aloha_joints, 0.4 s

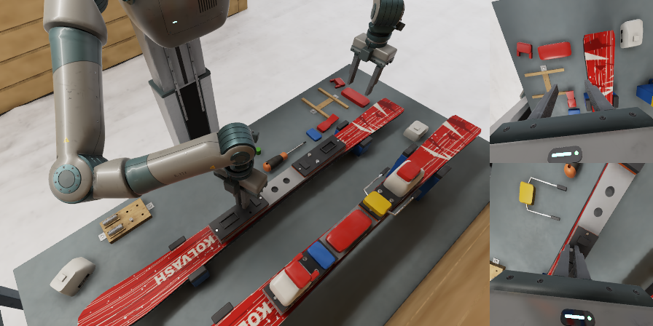R joints 48 34 -62 110 58 -101 135, 530 -166 109, 0 0 -100, 95 32 0, 9. L joints 89 74 -115 120 76 -68 -42, 448 434 146, 0 0 -100, 100 0 0, 68. Torso joints 892. Base. Camera 833 -361 801, -48 33 -81, 62 78 -4
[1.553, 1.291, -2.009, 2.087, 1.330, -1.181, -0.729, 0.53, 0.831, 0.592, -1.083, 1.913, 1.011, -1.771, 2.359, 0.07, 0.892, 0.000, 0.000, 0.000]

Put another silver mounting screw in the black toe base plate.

[1.554, 1.291, -2.008, 2.088, 1.330, -1.181, -0.729, 0.53, 0.831, 0.591, -1.083, 1.907, 1.010, -1.769, 2.356, 0.19, 0.892, 0.000, 0.000, 0.000]
